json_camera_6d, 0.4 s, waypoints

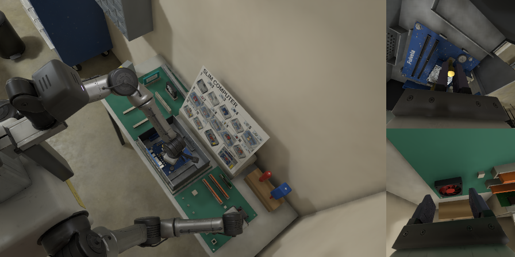R 199 391 1168, 28 17 95, -60 -74 31, 72. L -90 145 1245, -8 44 90, -50 76 -41, 14. Base. Camera 1254, 8 -44 -90
{"right": {"position": [0.199, 0.391, 1.168], "rotation": [-0.750, 0.653, 0.106, -0.599, -0.739, 0.309], "gripper": 0.072}, "left": {"position": [-0.090, 0.145, 1.245], "rotation": [0.860, 0.484, -0.160, -0.504, 0.758, -0.415], "gripper": 0.014}, "base": [0.000, 0.000, 0.000]}

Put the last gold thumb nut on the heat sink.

{"right": {"position": [0.199, 0.392, 1.168], "rotation": [-0.750, 0.653, 0.106, -0.599, -0.739, 0.309], "gripper": 0.072}, "left": {"position": [-0.090, 0.146, 1.247], "rotation": [0.888, 0.439, -0.136, -0.453, 0.784, -0.423], "gripper": 0.029}, "base": [0.000, 0.000, 0.000]}
